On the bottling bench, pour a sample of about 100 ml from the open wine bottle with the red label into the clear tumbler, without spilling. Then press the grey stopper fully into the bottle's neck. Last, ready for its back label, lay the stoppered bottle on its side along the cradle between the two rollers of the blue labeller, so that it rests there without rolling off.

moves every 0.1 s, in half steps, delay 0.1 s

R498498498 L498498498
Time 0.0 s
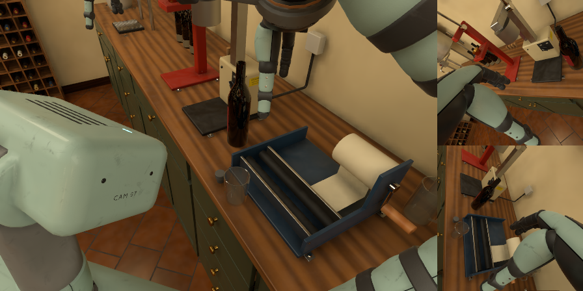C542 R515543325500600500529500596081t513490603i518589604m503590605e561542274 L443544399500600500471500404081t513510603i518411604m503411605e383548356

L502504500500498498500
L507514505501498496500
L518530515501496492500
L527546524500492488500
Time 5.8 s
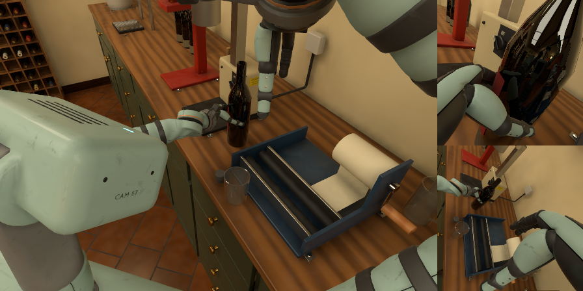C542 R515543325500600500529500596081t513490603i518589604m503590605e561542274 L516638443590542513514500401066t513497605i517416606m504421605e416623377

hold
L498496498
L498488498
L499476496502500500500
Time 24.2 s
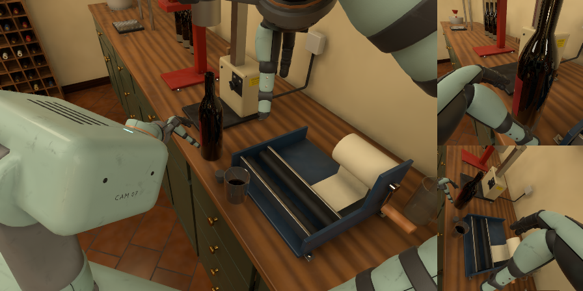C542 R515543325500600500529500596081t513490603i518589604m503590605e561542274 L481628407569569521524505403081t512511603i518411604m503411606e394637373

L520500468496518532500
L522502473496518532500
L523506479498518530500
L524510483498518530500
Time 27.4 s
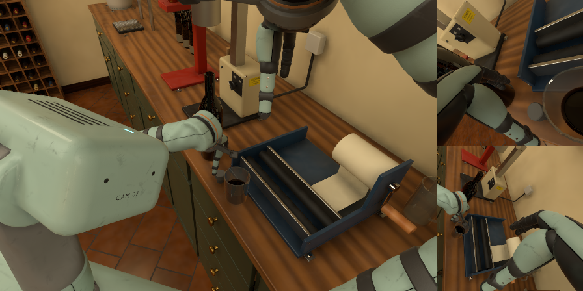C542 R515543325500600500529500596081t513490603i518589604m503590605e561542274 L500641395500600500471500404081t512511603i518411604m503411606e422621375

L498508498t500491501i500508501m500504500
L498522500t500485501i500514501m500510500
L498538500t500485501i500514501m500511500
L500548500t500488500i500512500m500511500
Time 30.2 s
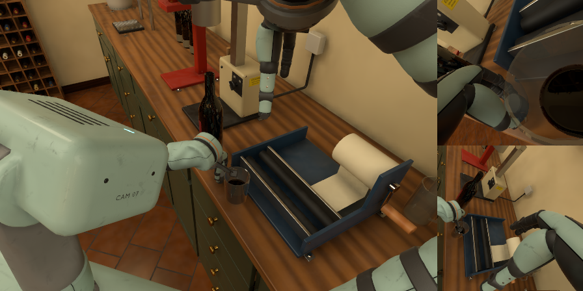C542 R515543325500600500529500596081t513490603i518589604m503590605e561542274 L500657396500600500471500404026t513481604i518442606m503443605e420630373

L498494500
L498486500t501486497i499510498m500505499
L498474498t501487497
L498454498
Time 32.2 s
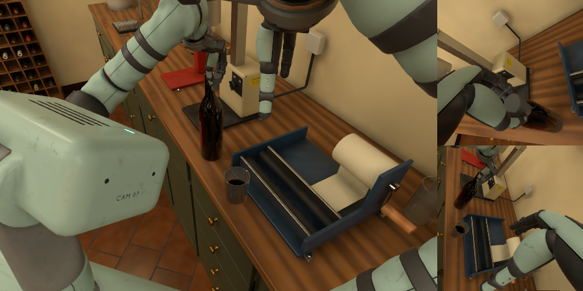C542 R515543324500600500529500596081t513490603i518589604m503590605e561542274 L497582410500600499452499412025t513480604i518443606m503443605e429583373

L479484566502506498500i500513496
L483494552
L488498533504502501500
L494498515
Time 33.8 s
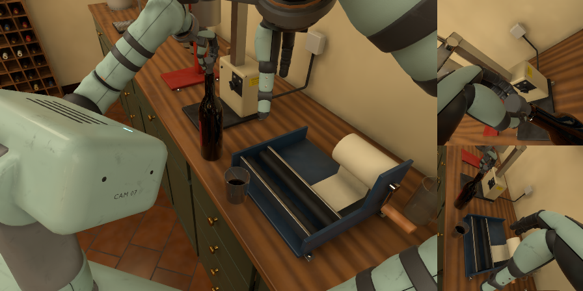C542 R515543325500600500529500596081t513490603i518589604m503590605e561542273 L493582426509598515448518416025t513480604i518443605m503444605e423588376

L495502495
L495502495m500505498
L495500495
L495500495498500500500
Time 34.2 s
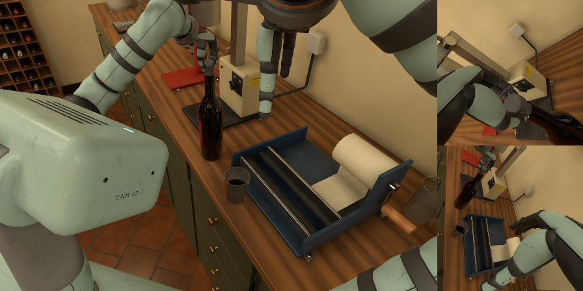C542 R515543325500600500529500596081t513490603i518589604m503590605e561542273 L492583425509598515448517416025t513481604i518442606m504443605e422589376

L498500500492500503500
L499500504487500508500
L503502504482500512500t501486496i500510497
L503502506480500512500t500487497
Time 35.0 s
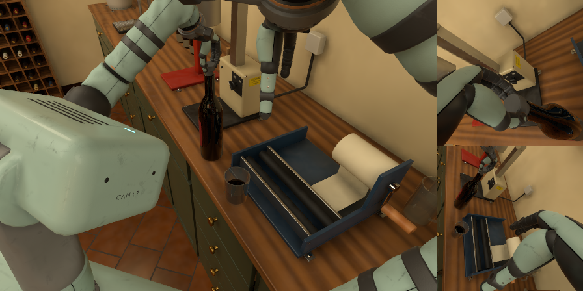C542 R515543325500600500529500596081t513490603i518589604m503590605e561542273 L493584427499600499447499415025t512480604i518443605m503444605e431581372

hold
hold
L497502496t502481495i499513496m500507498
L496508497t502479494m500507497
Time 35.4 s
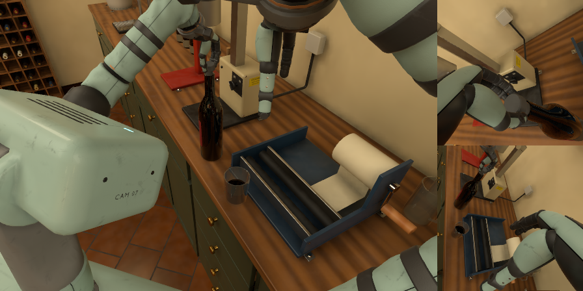C542 R515543325500600500529500596081t513490603i518589604m503590605e561542273 L493584427500600500447499415025t512481604i518443606m504444605e430581372

L496512497i499514495
L496514497
L496514497
L496514497
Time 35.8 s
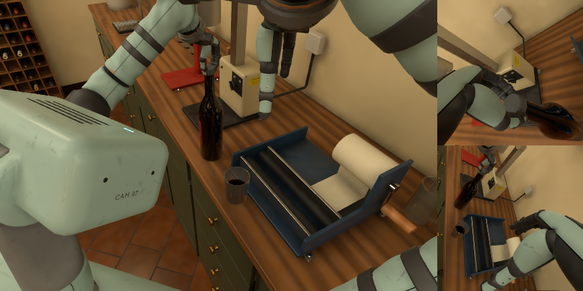C542 R515543325500600500529500596081t513490603i518589604m503590605e561542273 L493587427500600500447500415024t512480604i518443605m503444605e429584373

L496516497t502476492i500515495m501508497
L498518500t503474491i499517494m501509497
L500518502t503472490i499519494m501510497
Lt503472489
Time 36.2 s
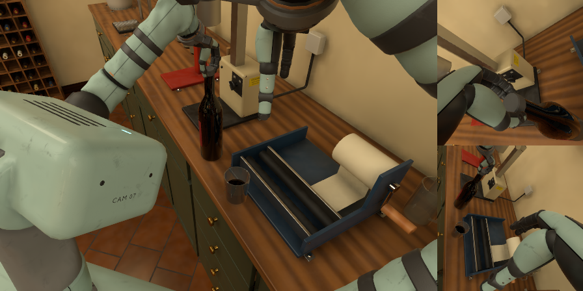C542 R515542324500600500529500596081t513490603i518589604m503590605e561542274 L493588426500600500447500415024t513479604i518443605m503443604e429585373

hold
hold
L498510502
L498504502
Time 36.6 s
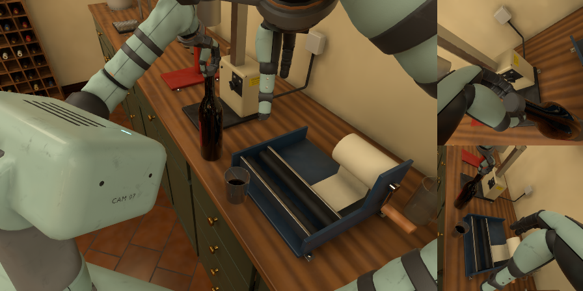C542 R515543324500600500529500596081t513490603i518589604m503590605e561542274 L493588426500600500447500415024t513479604i518442605m503443605e429585373

L498498502
L498494500
L498494498
Lt503475491i499517494m500509497
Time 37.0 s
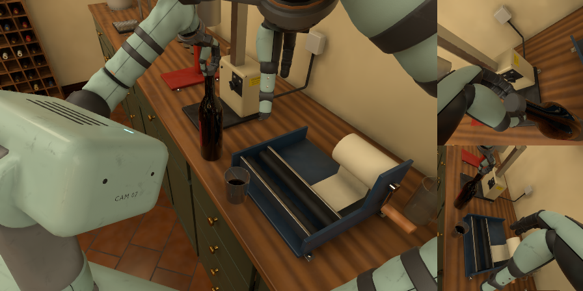C542 R515543325500600500529500596081t513490603i518589604m503590605e561542274 L493587427500600500447499415024t513479604i518443605m504443605e430584373

Lt502480494i499514496m500507498
hold
Lt502478493i499515495m501508497
L496492497t503475492i499517495m501509497
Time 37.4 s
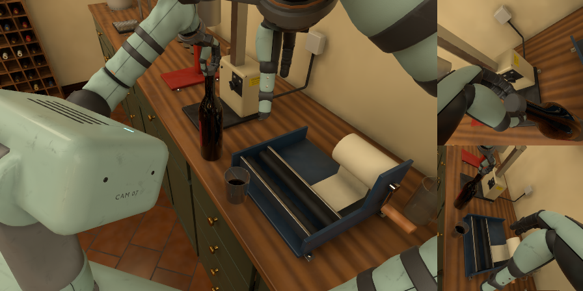C542 R515543325500600500529500596081t513490603i518589604m503590605e561542273 L493587427500600500447500415024t513480604i518443605m503443605e430584373

L496490497t503472490i499518494m501510496
Lt503471489i499519493
hold
hold
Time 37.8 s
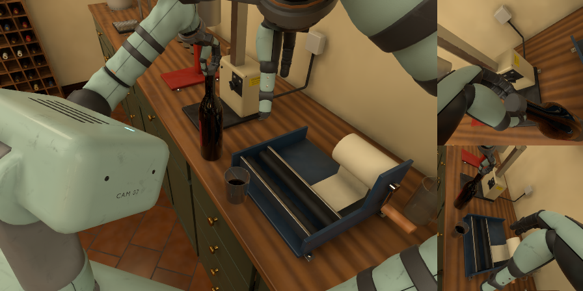C542 R515543325500600500529500596081t513490603i518589604m503590605e561542273 L493587427499600499447499415024t513479604i519443605m504443605e430584373

hold
hold
hold
hold
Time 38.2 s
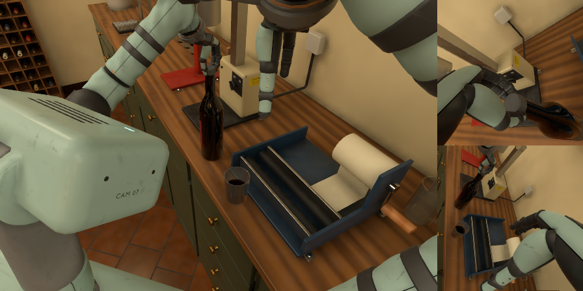C542 R515543325500600500529500596081t513490603i518589604m503590605e561542273 L493587427500600500447499415024t512479604i519443605m504443605e430584373

L497498496t503477492i498515495m500508497
L497500496t501491498i499506499m500503499
L495500495t500501500i500499500m500499500
L494498497t500501500i500499500
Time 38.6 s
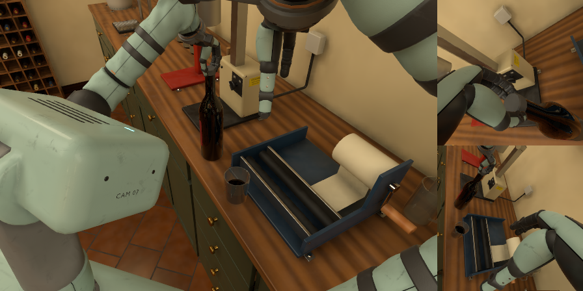C542 R515543324500600500529500596081t513490603i518589604m503590605e561542273 L493587427500600500447500415025t512480604i519442606m504443605e429584373

L496490497t500502500i500498500m500498500
L496482497500500498500t500502500i500498500m500498500
L490470501499500496500t500505500i500496500m500495500
L481464504497500492500t500509500i499490500m500490500
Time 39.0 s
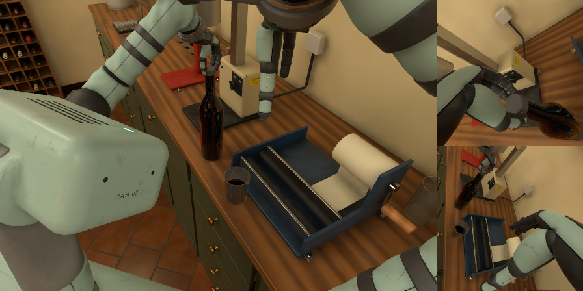C542 R515543325500600500529500596081t513490603i518589604m503590605e561542273 L493586427500600500447500415030t512482604i520440606m504440606e430583373

L469470508494498485500t500513500i499486500m500486500
L456478514489498478500t500516500i499483500m500483500
L445490519486498472500t500517500i499483500m500482500
L441500522484496468500t501516499i499486499m500484500
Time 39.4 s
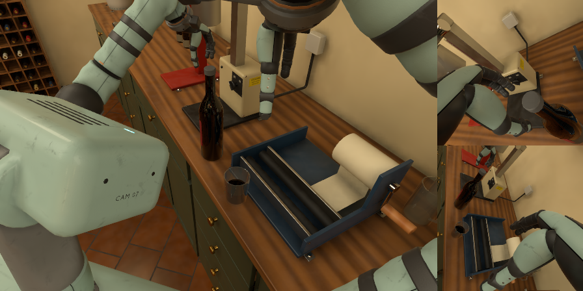C542 R515543324500600500529500596081t513490603i518589604m503590605e561542274 L486579429514599493448501415061t512497605i519423606m504424606e422583375

L443508521482496467500i499491498
L450516516482498467500
L462528509482498467500t500502499m500498499
L473540507482496467500
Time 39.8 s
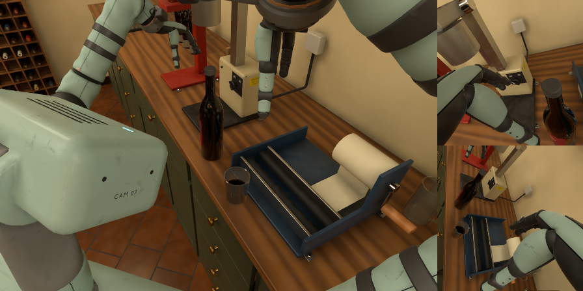C542 R515543325500600500529500596081t513490603i518589604m503590605e561542273 L476582434538591482451503413081t513510604i517414605m504411606e410594380

L483550504482496467500
L490556501484498468500
L494560499484498466500
L496562497482496465500
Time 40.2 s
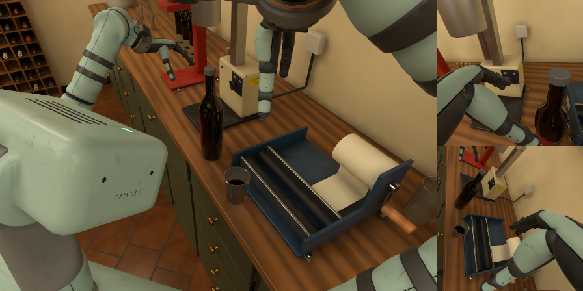C542 R515543325500600500529500596081t513490603i518589604m503590605e561542273 L474594434559576472454504411081t513510603i517414605m504410605e402612380

L494562497482496467500
L494562499482498467500
L496562499482498467500
L496562497484498468500
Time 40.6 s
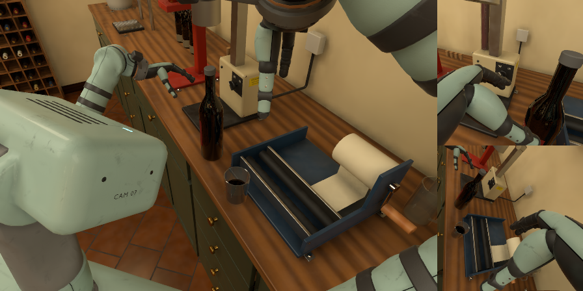C542 R515543325500600500529500596081t513490603i518589604m503590605e561542273 L473607434577554465457503410081t513510603i517414605m504410605e399630376

L499562496484498468500
L501562496482496465500
L505562495482496465500
L507562493484496468500
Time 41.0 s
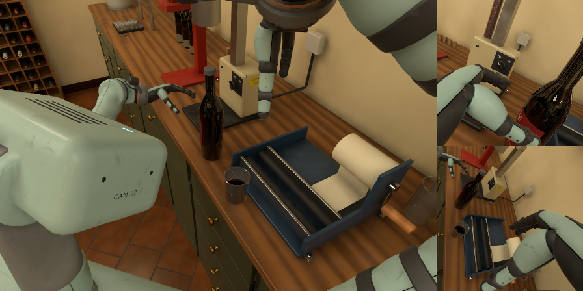C542 R515543325500600500529500596081t513490603i518589604m503590605e561542273 L474621434588528462460502408081t513510603i517414605m504410605e400646368

L509556493484498470500
L511548493485498474500
L509534493490498481500
L507520495494498487500
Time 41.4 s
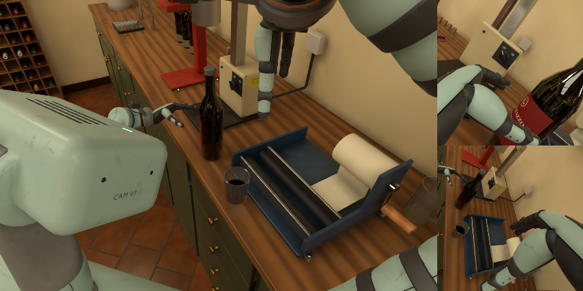C542 R515543325500600500529500596081t513490603i518589604m503590605e561542274 L476632433592505462462500407081t513510603i517413605m504410605e405655361

L503508496
hold
hold
hold
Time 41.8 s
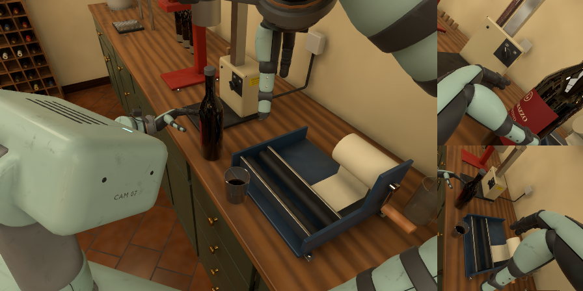C542 R515543325500600500529500596081t513490603i518589604m503590605e561542274 L477634433593500463463500407081t513510603i517413605m504410605e406656360

hold
L500496498
hold
hold
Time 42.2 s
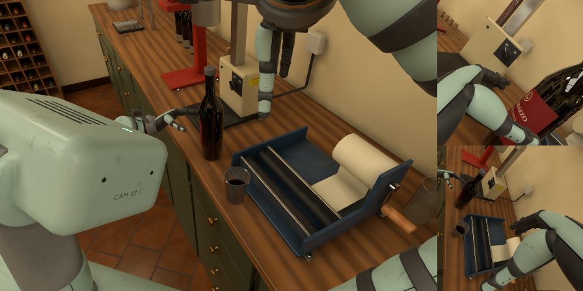C542 R515543325500600500529500596081t513490603i518589604m503590605e561542274 L477634433593500463463500407081t513510603i517413605m504410605e406656360

hold
hold
hold
hold
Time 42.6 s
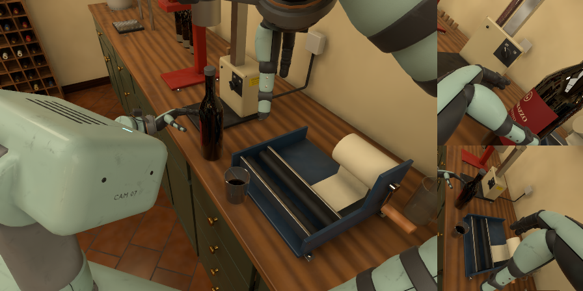C542 R515543325500600500529500596081t513490603i518589604m503590605e561542274 L477634433593500463463500407081t513510603i517413605m504410605e406656360

hold
hold
hold
hold
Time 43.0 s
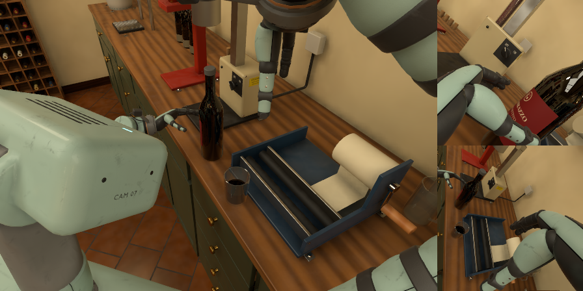C542 R515543325500600500529500596081t513490603i518589604m503590605e561542274 L477634433593500463463500407081t513510603i517412605m504410605e406656360

hold
hold
hold
hold
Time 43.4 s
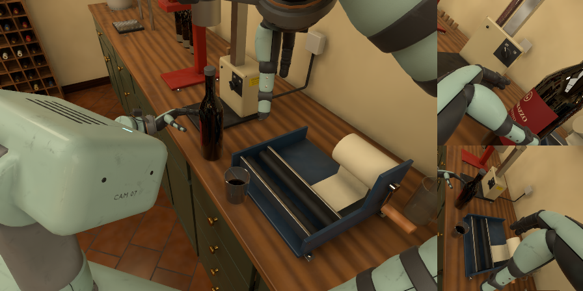C542 R515543325500600500529500596081t513490603i518589604m503590605e561542274 L477634433593500463463500407081t513510603i517412605m504410605e406656360

hold
L513500492
L528504486
L541504481
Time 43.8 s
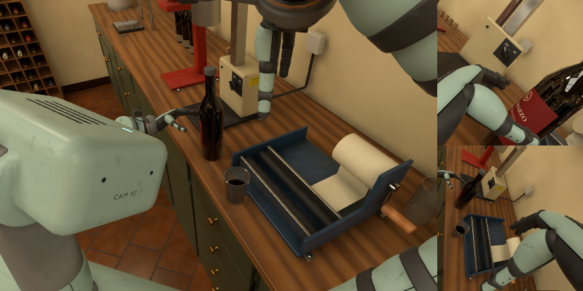C542 R515543325500600500529500596081t513490603i518589604m503590605e561542274 L478634432593500463463500407081t513510603i517412605m504410605e406656360

L550506476e515504496
L550504476e504502499
L541502479e502498502
L530500484e506498501
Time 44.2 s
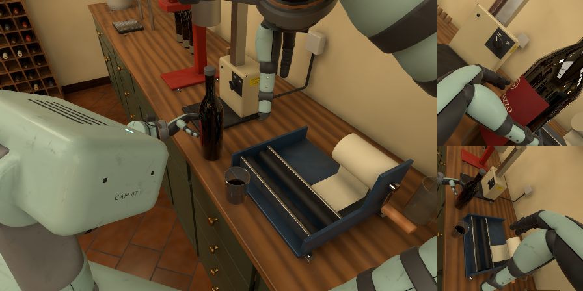C542 R515543325500600500529500596081t513490603i518589604m503590605e561542274 L489636428593500463463500407081t513510603i517412605m504410605e409657358

L522500489
L511498493
hold
hold
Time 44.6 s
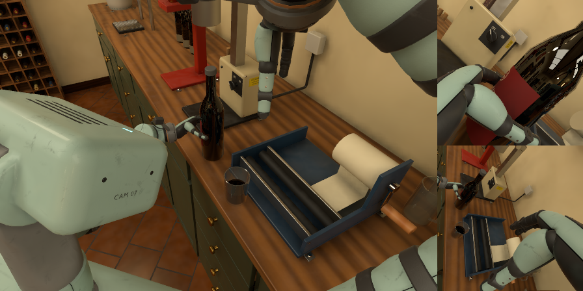C542 R515543325500600500529500596081t513490603i518589604m503590605e561542274 L493637426593500463463500407081t513510603i518411604m504410605e410657358

L499496496
hold
hold
Li501500500
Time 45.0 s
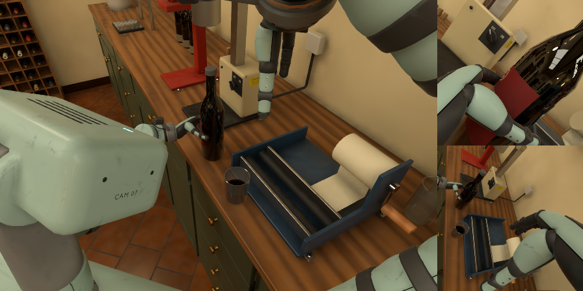C542 R515543325500600500529500596081t513490603i518589604m503590605e561542273 L493636426593500463463500407081t513510603i518411604m504410605e410657358

hold
hold
Lt500490501i500501500m500505500
Lm500506500
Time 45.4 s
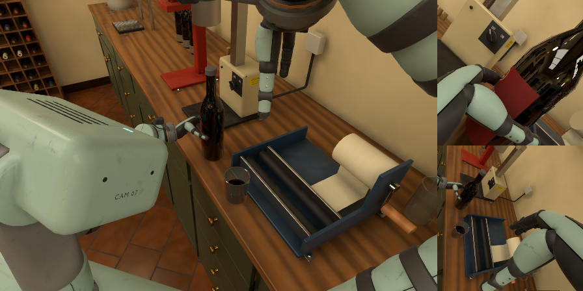C542 R515543325500600500529500596081t513490603i518589604m503590605e561542273 L493637426593500463463500407081t513510603i518411604m504410605e410657358

Lt500490501m500506500
Lt500492501m500506501
Lt500493500m500506500
Lt500498500m500505500
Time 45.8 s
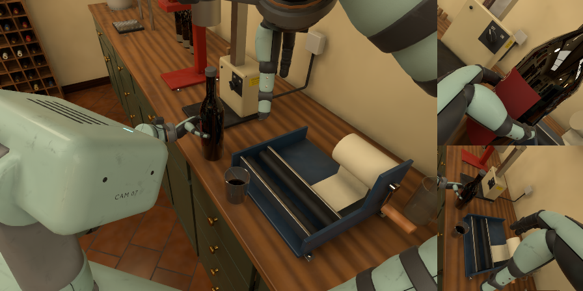C542 R515543325500600500529500596081t513490603i518589604m503590605e561542273 L493636426593500463463500407072t513500604i518413605m504418605e410657358

Lm500505500
Lt500489501i499506502m500502500
Lt500477499i499514503m500506500
Lt501466496i499521504m500510500
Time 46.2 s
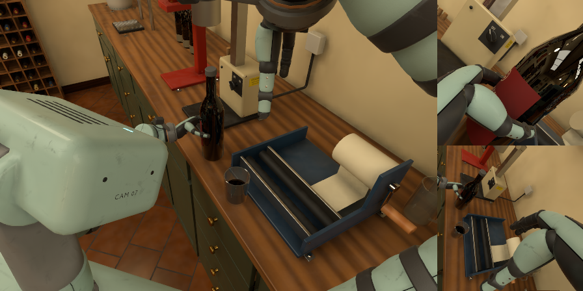C542 R515543325500600500529500596081t513490603i518589604m503590605e561542273 L493636426593500463463500407069t513499604i518414605m504420605e410657358

Lm500511499
Lt502467495i499520503m500512499
hold
Li499519502
